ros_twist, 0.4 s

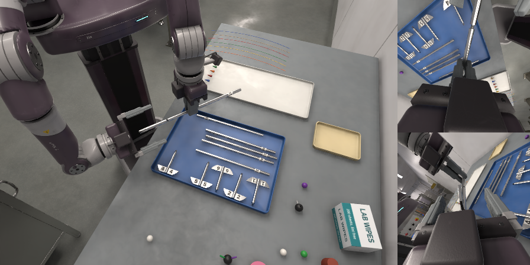R 428 -63 163, 10 100 -1, 77 -8 -64, 94. L 447 50 177, -1 0 -100, -100 10 1, 9. Base. Camera 829 -187 717, -46 32 -83, 57 82 0

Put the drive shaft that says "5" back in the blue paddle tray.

right_twist: {linear: {x: 0.006, y: 0.001, z: 0.004}, angular: {x: 0.00, y: 0.00, z: 0.00}}
right_gripper: {position: 0.094}
left_twist: {linear: {x: -0.001, y: 0.000, z: 0.000}, angular: {x: 0.00, y: 0.00, z: 0.00}}
left_gripper: {position: 0.000}
cmd_vel: {linear: {x: 0.000, y: 0.000}, angular: {z: 0.000}}
